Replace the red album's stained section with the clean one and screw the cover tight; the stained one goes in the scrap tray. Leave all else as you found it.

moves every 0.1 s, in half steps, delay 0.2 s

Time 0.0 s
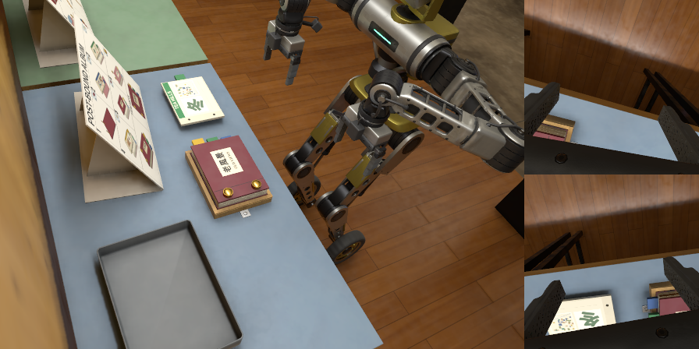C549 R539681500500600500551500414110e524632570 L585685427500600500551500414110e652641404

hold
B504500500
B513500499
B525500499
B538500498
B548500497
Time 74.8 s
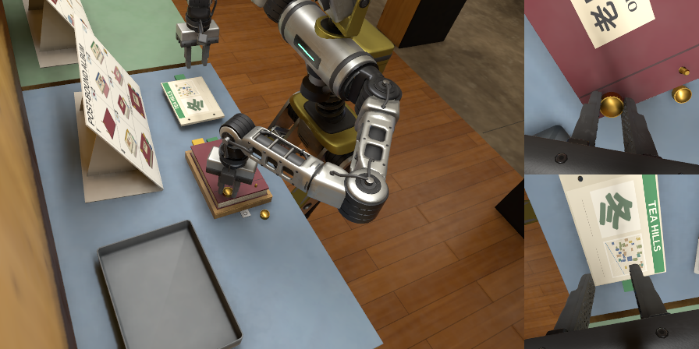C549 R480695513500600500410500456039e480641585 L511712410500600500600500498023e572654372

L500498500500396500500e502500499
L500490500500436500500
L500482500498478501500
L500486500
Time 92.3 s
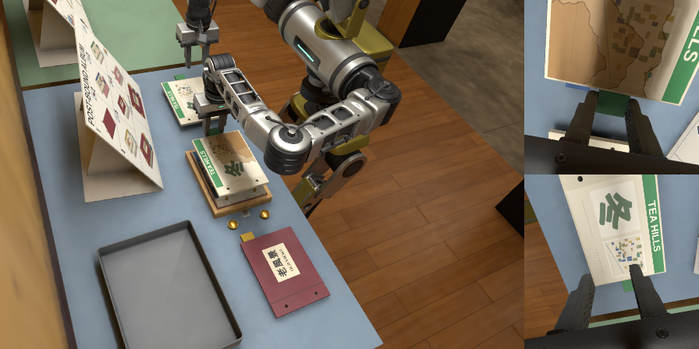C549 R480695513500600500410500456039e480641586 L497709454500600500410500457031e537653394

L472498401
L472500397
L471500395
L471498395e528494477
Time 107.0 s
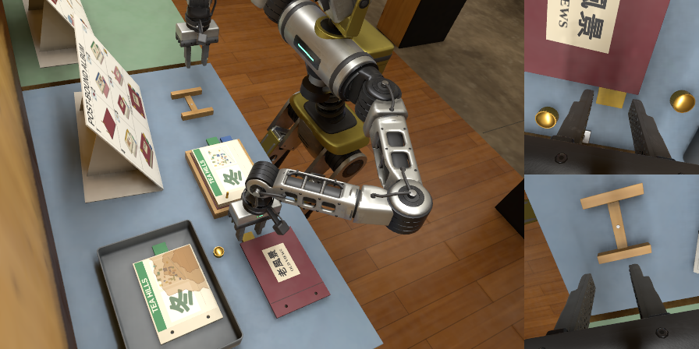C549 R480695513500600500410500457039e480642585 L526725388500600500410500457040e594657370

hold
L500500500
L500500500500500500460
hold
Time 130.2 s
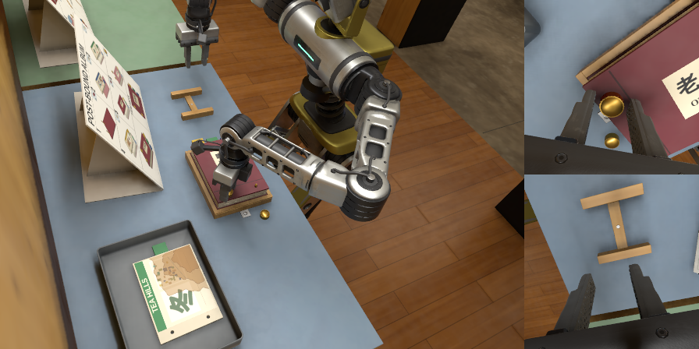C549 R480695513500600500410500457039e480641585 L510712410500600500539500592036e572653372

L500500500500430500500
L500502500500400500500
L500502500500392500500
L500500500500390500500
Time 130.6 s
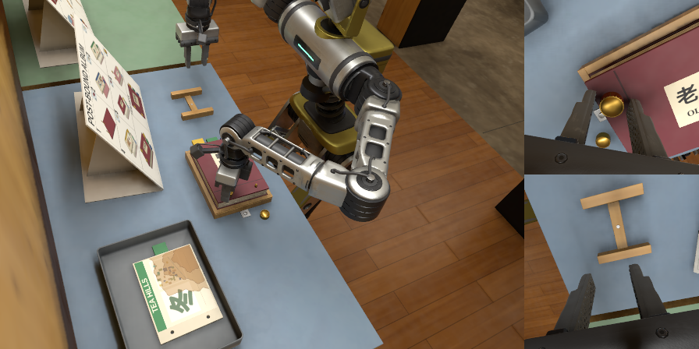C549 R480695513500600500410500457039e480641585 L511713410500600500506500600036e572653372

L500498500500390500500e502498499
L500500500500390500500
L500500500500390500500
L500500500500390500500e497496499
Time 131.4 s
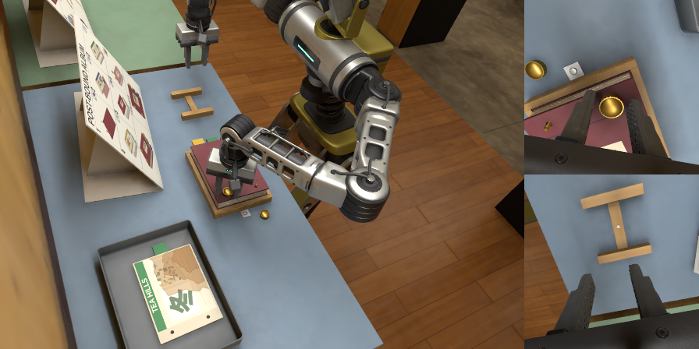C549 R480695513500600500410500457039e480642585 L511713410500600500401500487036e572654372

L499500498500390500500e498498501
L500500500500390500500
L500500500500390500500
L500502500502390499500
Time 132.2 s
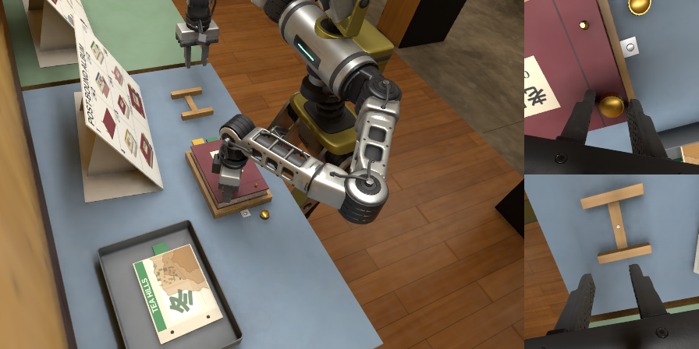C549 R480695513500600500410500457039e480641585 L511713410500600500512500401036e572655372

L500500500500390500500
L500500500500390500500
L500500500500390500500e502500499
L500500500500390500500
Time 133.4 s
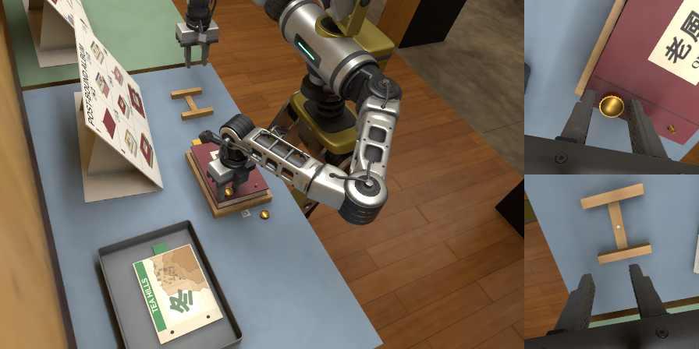C549 R480695513500600500410500457039e480640585 L511713410500600500576500565036e572656372

hold
hold
hold
L500500500500508500500
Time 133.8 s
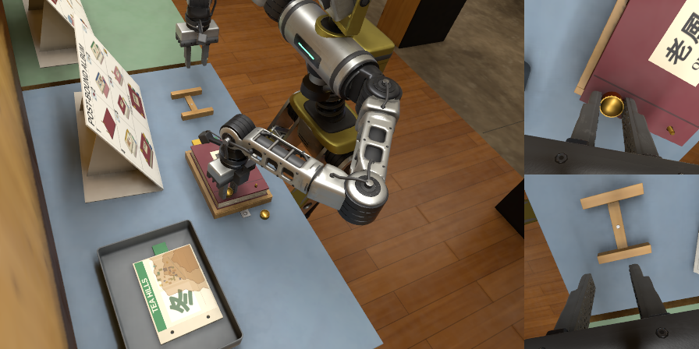C549 R480695513500600500410500457039e480640585 L511713410500600500576500565024e572656372

L500500500500546500500e497492499
Re500506500 L500500500500588500500
L500500500500608500500
L500500500500610500500
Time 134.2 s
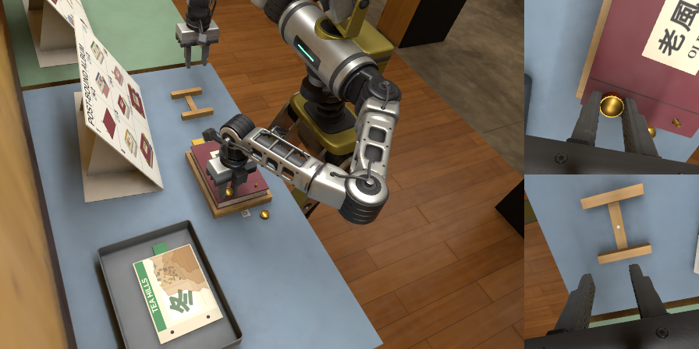C549 R480695513500600500410500457039e480642585 L511713410500600500596500526024e572655372

L500500500500610500500
L500500500500610500500
L500500500500610500500
L500500500500610500500
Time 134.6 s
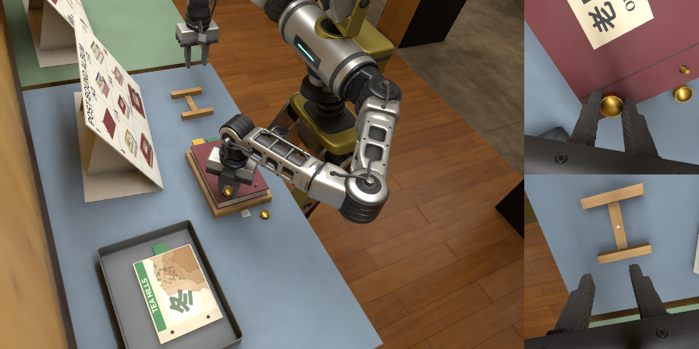C549 R480695513500600500410500457039e480641585 L511713410500600500590500456024e572655372

L500500500500610500500e502498499
L500500500500610500500
L500500500500610500500
L500500500500610500500e502496499
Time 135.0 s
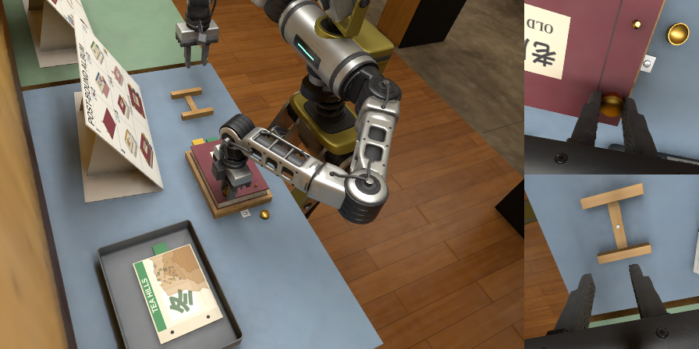C549 R480695513500600500410500457039e480641585 L511713410500600500518500402024e572655372

L500500500500612500500
L500500500500612500500
L500500500500610500500
L500500500500610500500e499492498
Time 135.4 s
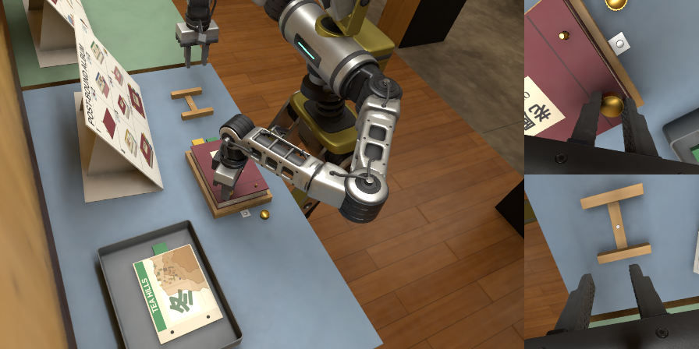C549 R480695513500600500410500457039e480640585 L511713410500600500448500415024e572655372

L500500500500610500500
L500500500500610500500
L500500500500610500500
L500500500500610500500e498494501
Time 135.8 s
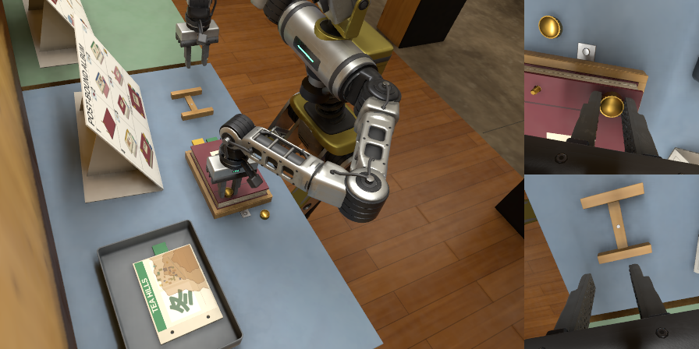C549 R480695513500600500410500457039e480642585 L511713410500600500402500481024e572654372

L500500500500610500500
L500500500500610500500
L500500500500610500500
L500500500500610500500
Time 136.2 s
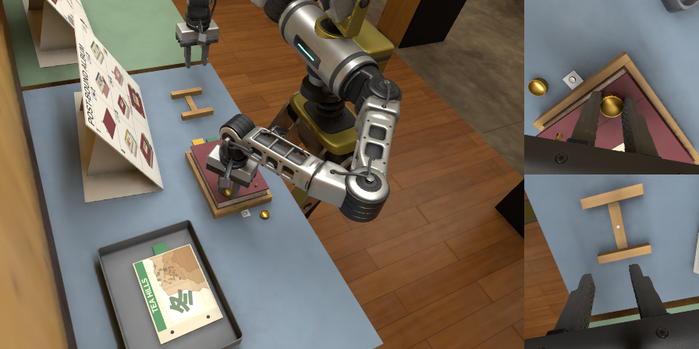C549 R480695513500600500410500457039e480641585 L511713410500600500420500559024e572654372

L500500500500610500500e502498499
L500500500500610500500
L500500500500612500500
L500500500500604500500e497492499
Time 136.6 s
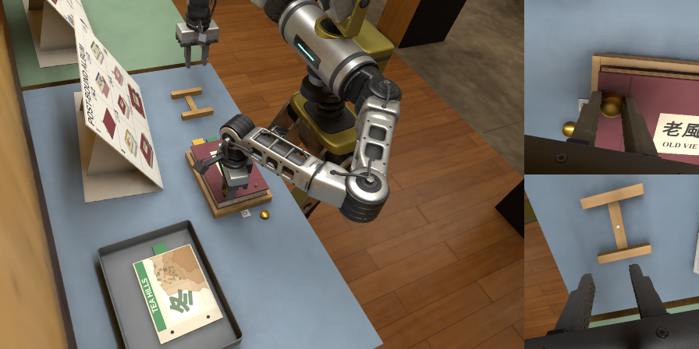C549 R480695513500600500410500457039e480641585 L511713410500600500500500600024e572654372

L500500500500564500500
L500500500500522500500
hold
hold
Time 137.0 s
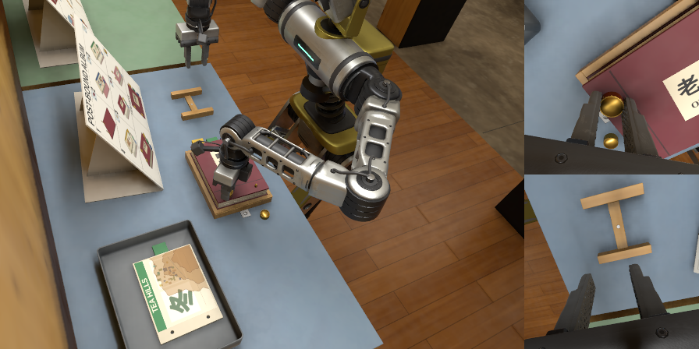C549 R480695513500600500410500457039e480641585 L511713410500600500538500592024e572653372

L500500500500500500512
hold
hold
hold
L500500500500476500500
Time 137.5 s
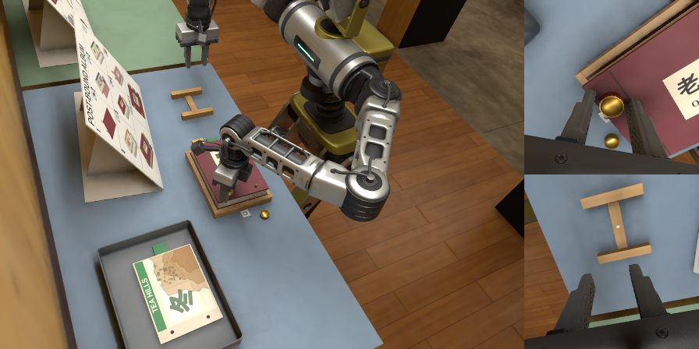C549 R480695513500600500410500457039e480641585 L511713410500600500538500592036e572653372

L500500500500432500500
L500500500500400500500
L500500500500390500500
L500500500500390500500
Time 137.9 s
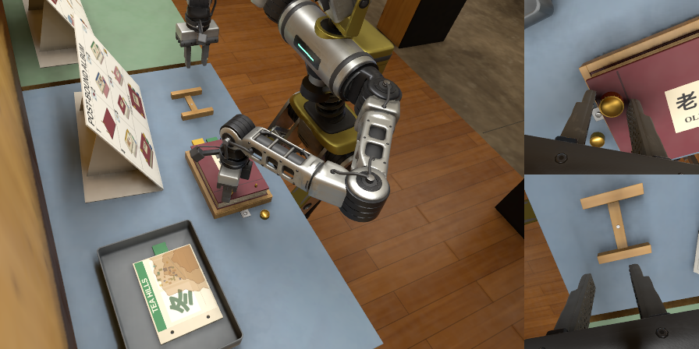C549 R480695513500600500410500457039e480641585 L511713410500600500495500600036e572653372

L500500500500390500500e502498499
L500500500500390500500
L500500500500390500500
L500500500500390500500e497496499
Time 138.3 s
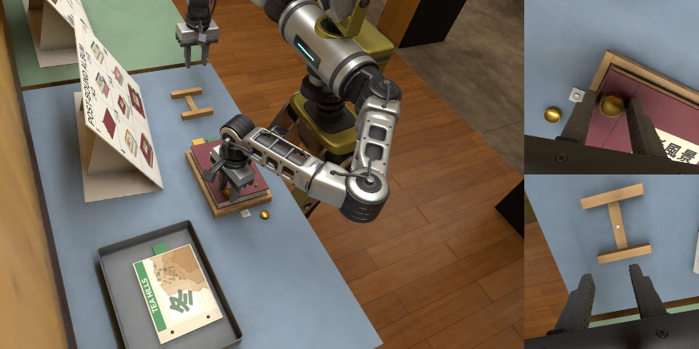C549 R480695513500600500410500457039e480641585 L511713410500600500417500556036e572654372

L500500500500390500500
L498500501500390500500
L500500500500390500500
L500500500500390500500
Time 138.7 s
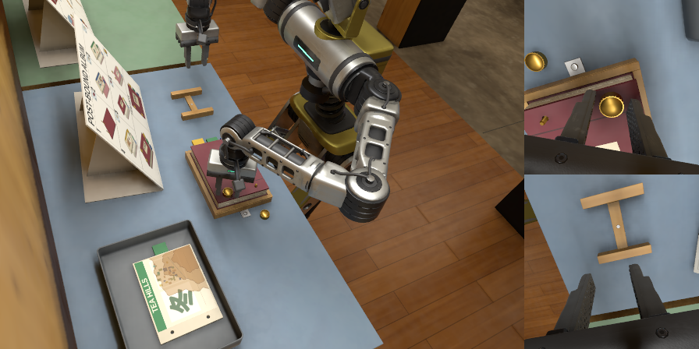C549 R480695513500600500410500457039e480642585 L511713410500600500403500476036e572654372

L500500500500390500500e500500500
L500500500502390499500
L500500500502390499500
L502500499500390500500e500496500
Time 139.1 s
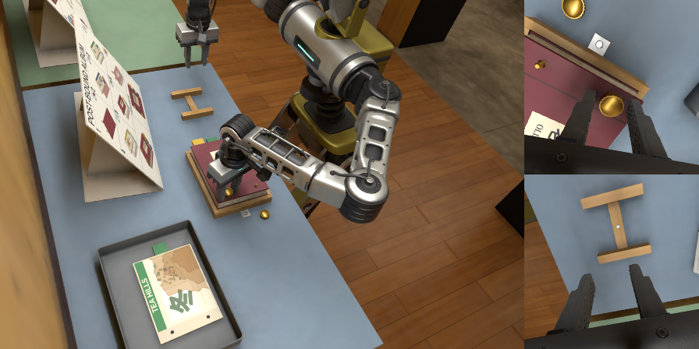C549 R480695513500600500410500457039e480641585 L511713410500600500452500412036e572654372

L500500500500390500500
L500500500500390500500
L500500500500390500500
L500500500500390500500
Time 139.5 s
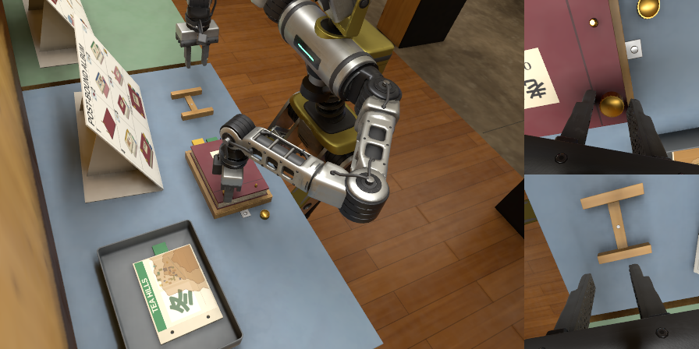C549 R480695513500600500410500457039e480641585 L511713410500600500532500405036e572654372

L500500500500390500500e502500499
L500500500500390500500
L500500500500390500500
L500500500500390500500e502500499
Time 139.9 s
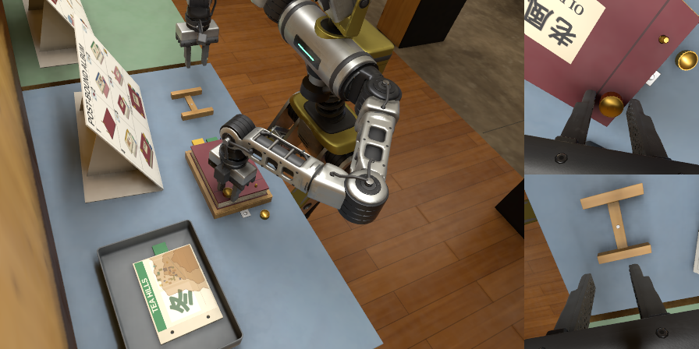C549 R480695513500600500410500457039e480641585 L511713410500600500587500451036e572655372

L500500500500390500500
L500500500500390500500
L500500500500390500500e502502499
L500500500500414500500
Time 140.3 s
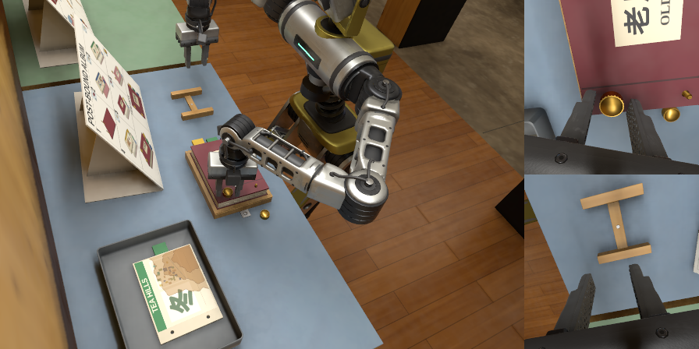C549 R480695513500600500410500457039e480641585 L511713410500600500591500540036e572656372

L500500500500458500500
hold
hold
L500500500500502500480
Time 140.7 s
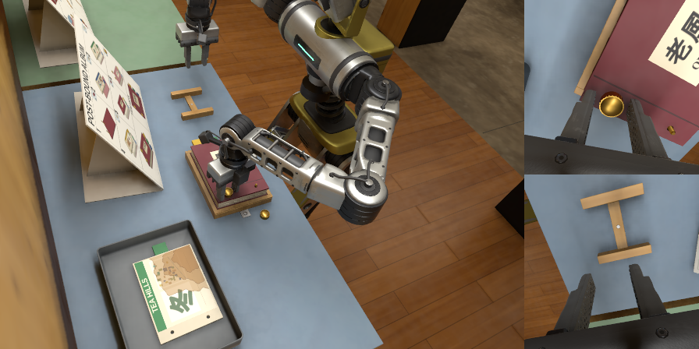C549 R480695513500600500410500457039e480641585 L511713410500600500576500565036e572656372

hold
hold
hold
L500500500500508500500
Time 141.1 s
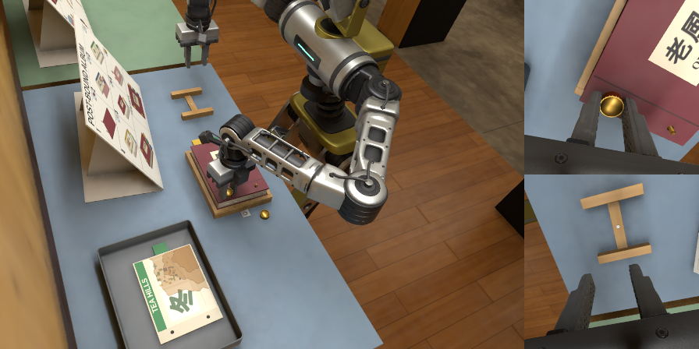C549 R480695513500600500410500457039e480641585 L511713410500600500576500565024e572656372

L500500500500546500500
L500500500500586500500e500496500
L500500500500606500500
L500500500500610500500
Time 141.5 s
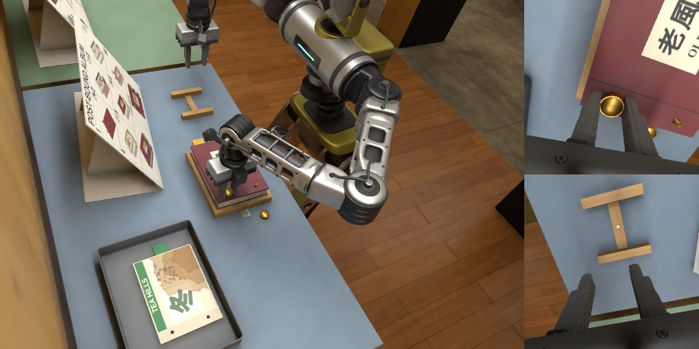C549 R480695513500600500410500457039e480641585 L511713410500600500593500536024e572656372

L500500500500610500500e502498499
L500500500500610500500
L500500500500610500500
L500500500500610500500e502496499
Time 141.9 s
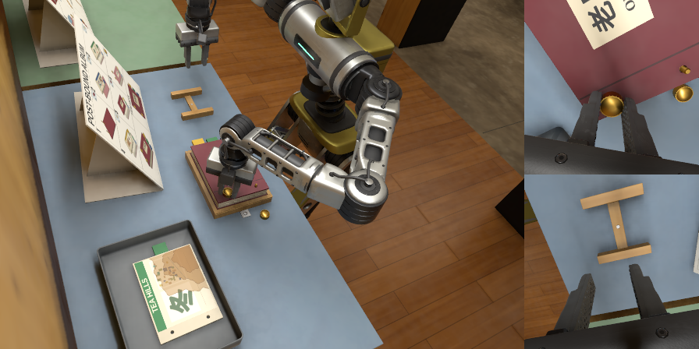C549 R480695513500600500410500457039e480641585 L511713410500600500590500455024e572655372

L500500500500610500500
L500500500500610500500
L500500500500610500500
L500500500500612500500e499492498
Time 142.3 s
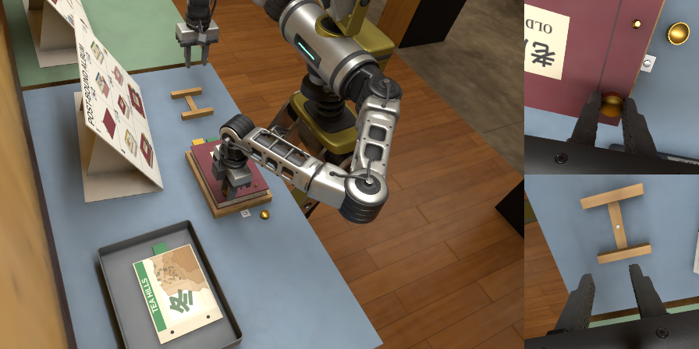C549 R480695513500600500410500457039e480640585 L511713410500600500528500404024e572655372

L500500500500612500500
L500500500500610500500
L500500500500610500500
L500500500500610500500e497494502
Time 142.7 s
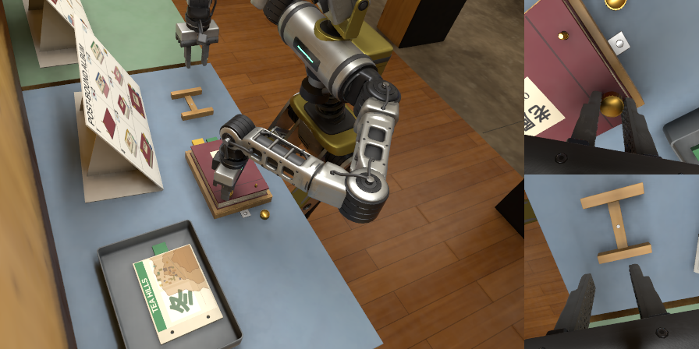C549 R480695513500600500410500457039e480642585 L511713410500600500447500415024e572654372

L500500500500610500500
L500500500500610500500
L500500500500610500500
L500500500500610500500
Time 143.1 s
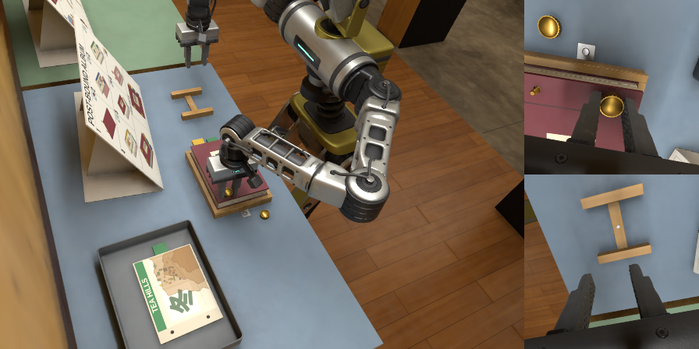C549 R480695513500600500410500457039e480641585 L511713410500600500402500481024e572654372

L500500500500610500500e500496500
L500500500500610500500
L500500500500610500500
L500500500500610500500
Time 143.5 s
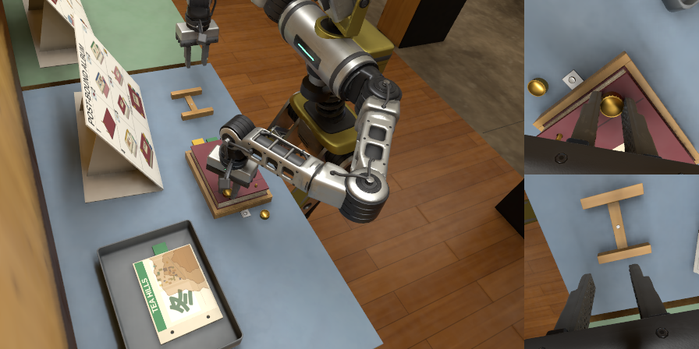C549 R480695513500600500410500457039e480641585 L511713410500600500426500568024e572654372

L500500500500612500500e497492499
L500500500500612500500
L500500500500610500500
L500500500500602500500
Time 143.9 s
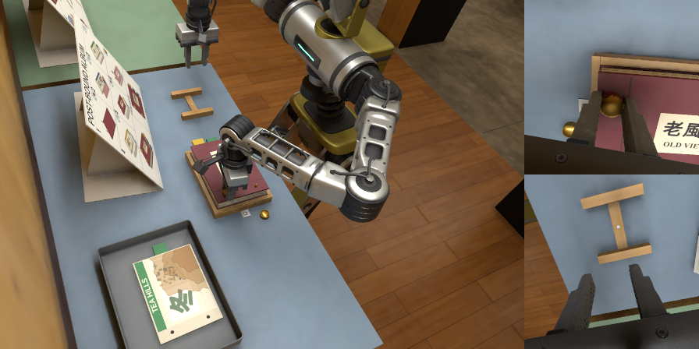C549 R480695513500600500410500457039e480642585 L511713410500600500501500600024e572653372

L500500500500564500500
L500500500500524500500
hold
hold
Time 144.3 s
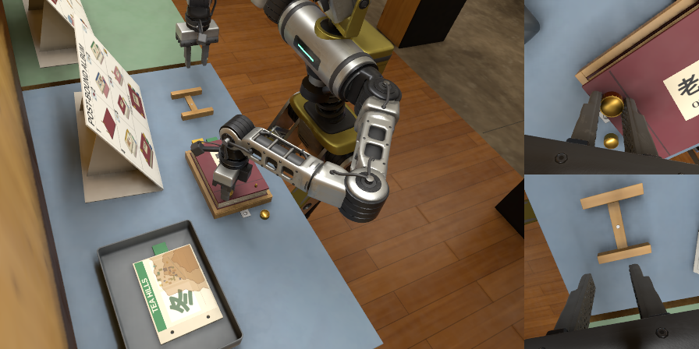C549 R480695513500600500410500457039e480641585 L511713410500600500539500592024e572654372

L500500500500498500512
hold
hold
hold
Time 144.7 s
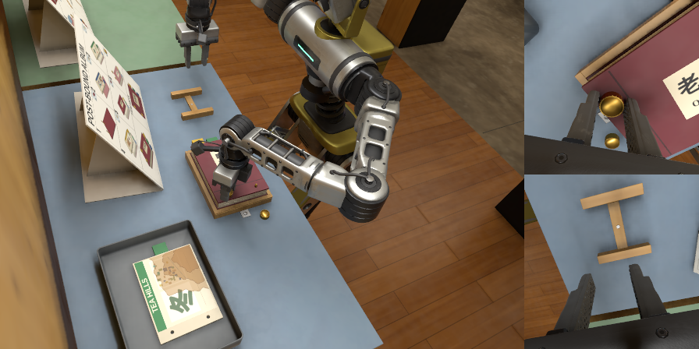C549 R480695513500600500410500457039e480641585 L511713410500600500539500592036e572654372

L500500500500492500500
L500500500500454500500
L500500500500414500500e500498500
L500500500500394500500
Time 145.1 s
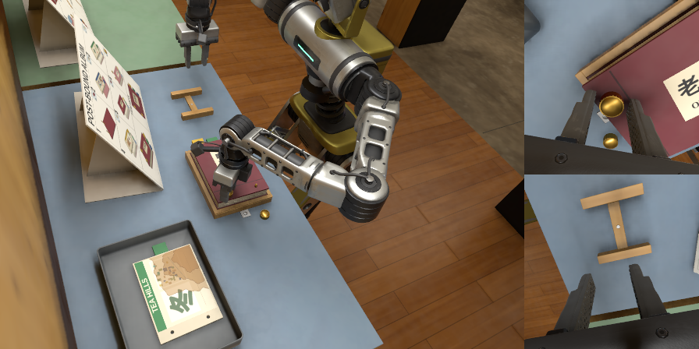C549 R480695513500600500410500457039e480641585 L511713410500600500525500597036e572654372

L500500500500390500500
L500500500500390500500e500500500
L500500500498390501500
L500500500500390500500
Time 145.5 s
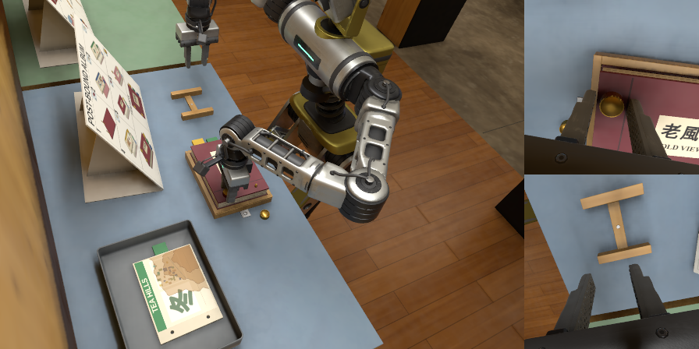C549 R480695513500600500410500457039e480641585 L511713410500600500438500579036e572654372

L500500500500390500500e502500499
L500500500500388500500
L498500501500390500500
Re501500502 L500500500500390500500e498498501
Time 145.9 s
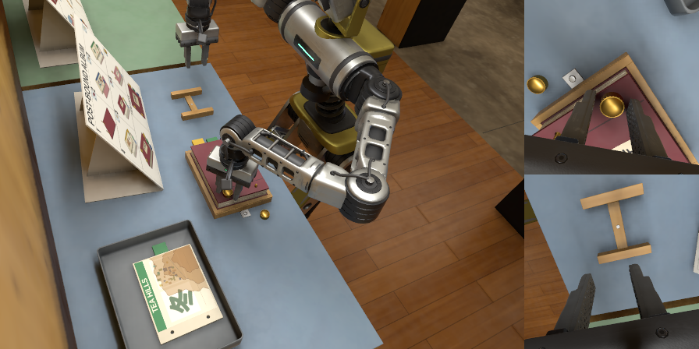C549 R480695513500600500410500457039e480641585 L511713410500600500402500517036e572654372

L500500500500390500500
L500500500500390500500
L500500500500390500500
L500500500500390500500e502500499
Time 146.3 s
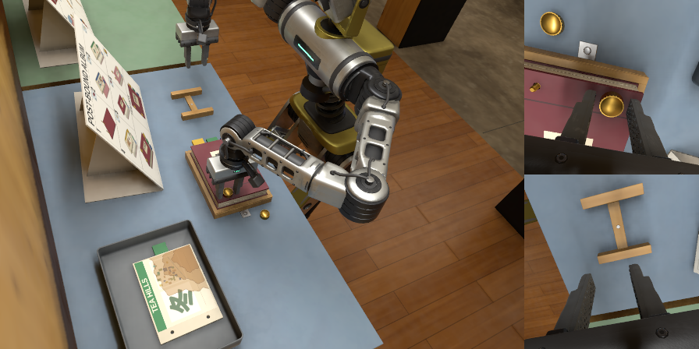C549 R480695513500600500410500457039e480641585 L511713410500600500421500439036e572654372

L500500500502390499500
L500500500502390499500
L500500500500388500500e502500499
L500500500500388500500
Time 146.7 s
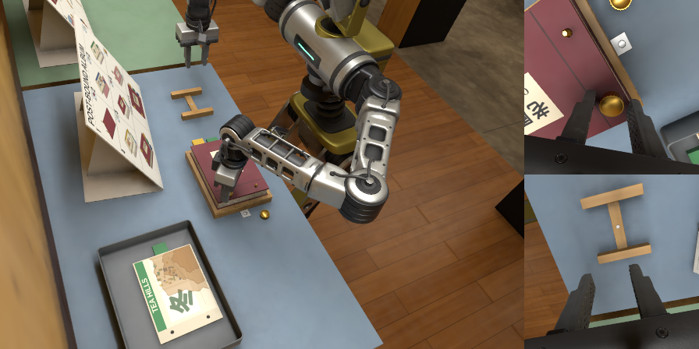C549 R480695513500600500410500457039e480641585 L511713410500600500502500400036e572655372

L500500500500390500500
L500500500500390500500e502500499
L500500500500390500500
L500500500500390500500
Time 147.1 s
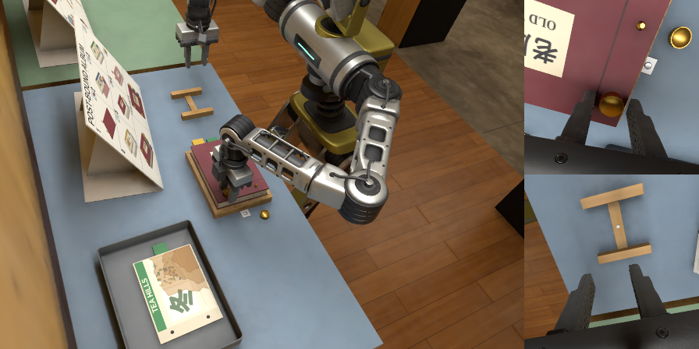C549 R480695513500600500410500457039e480640585 L511713410500600500568500427036e572655372

L500500500500390500500e502500499
L500500500500390500500
L500500500500390500500
L500500500500390500500e502500499
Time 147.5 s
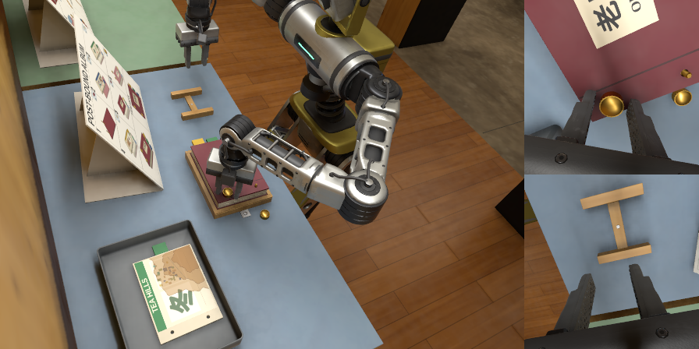C549 R480695513500600500410500457039e480640585 L511713410500600500600500501036e572655372

L500500500500398500500
L500500500500436500500
L500500500500476500500
hold
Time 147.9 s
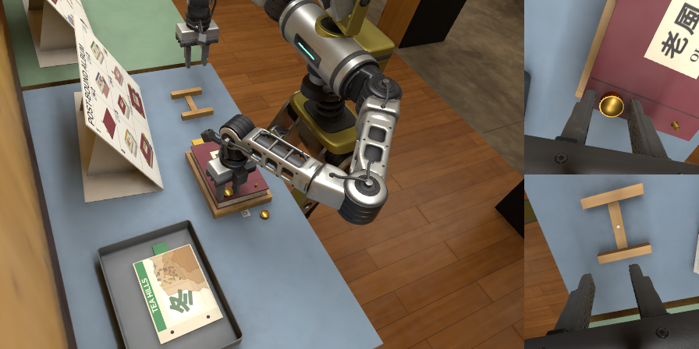C549 R480695513500600500410500457039e480640585 L511713410500600500577500564036e572656372

hold
L500500500500502500480
hold
hold
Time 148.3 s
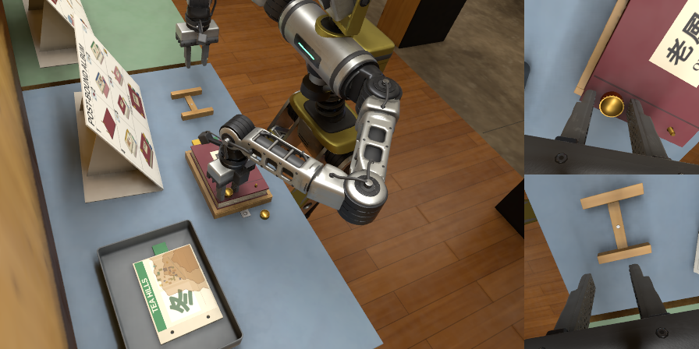C549 R480695513500600500410500457039e480640585 L511713410500600500576500565024e572656372

hold
L500500500500508500500
L500500500500546500500
L500500500500586500500
L500500500500606500500
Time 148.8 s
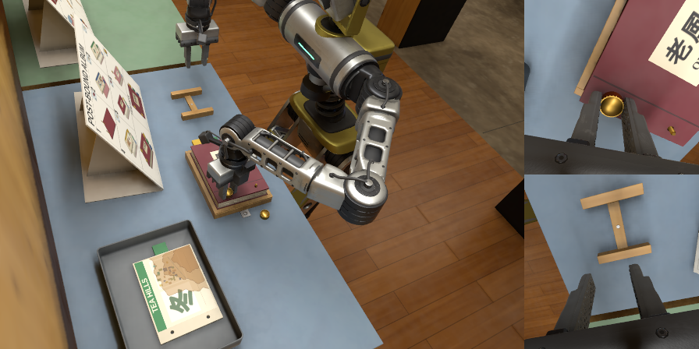C549 R480695513500600500410500457039e480640585 L511713410500600500580500560024e572656372

L500500500500610500500e500496500
L500500500500610500500
L500500500500610500500
L500500500500610500500e500496500
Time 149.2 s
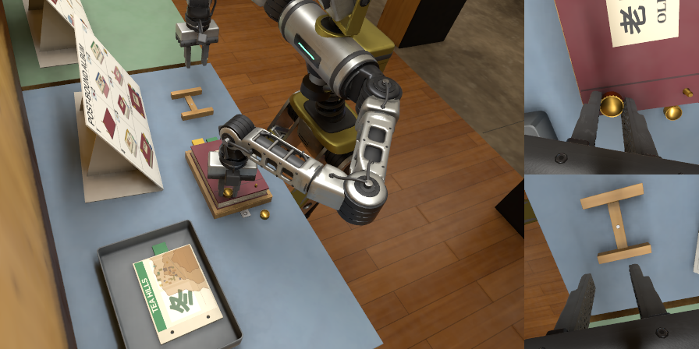C549 R480695513500600500410500457039e480640585 L511713410500600500597500476024e572656372

L500500500500610500500
L500500500500612500500
L500500500500612500500
L500500500500610500500e502496499
